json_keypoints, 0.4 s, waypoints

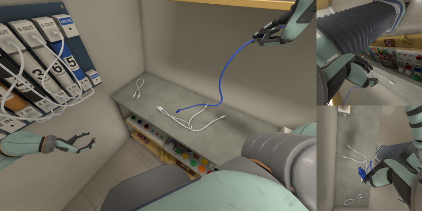R 299 -403 1394, 82 -7 -57, -56 8 -82, 0, tips 13 34 105, 14 45 106, 6 38 53. L 379 196 1024, 59 -71 -39, 79 42 44, 25, tips 13 -20 105, 18 -58 105, 4 -59 105. Base. Head -20 48. Camera 79 -27 1492, 61 -23 -76, -34 -94 1
{"right": {"points": [200.7, -395.0, 1462.3, 304.7, -404.2, 1402.4, 293.5, -402.5, 1385.9], "thumb": [13.3, 34.0, 105.0], "index": [13.8, 44.8, 106.0], "middle": [5.5, 37.8, 52.9]}, "left": {"points": [308.4, 281.0, 1070.2, 397.1, 205.5, 1033.7, 361.2, 186.6, 1013.7], "thumb": [12.6, -20.5, 104.6], "index": [17.7, -58.1, 104.8], "middle": [3.6, -58.6, 105.1]}, "base": [0.0, 0.0, 0.000], "head": [-0.350, 0.836]}

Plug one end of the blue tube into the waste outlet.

{"right": {"points": [211.6, -363.0, 1462.0, 315.6, -374.0, 1402.4, 304.4, -372.3, 1385.9], "thumb": [14.3, 49.0, 99.0], "index": [16.7, 26.8, 98.9], "middle": [5.5, 37.8, 52.4]}, "left": {"points": [308.8, 281.6, 1069.6, 397.8, 205.8, 1034.0, 361.2, 186.5, 1013.5], "thumb": [12.4, -20.0, 103.9], "index": [17.8, -58.4, 104.4]}, "base": [-0.3, -0.3, 0.000], "head": [-0.346, 0.837]}
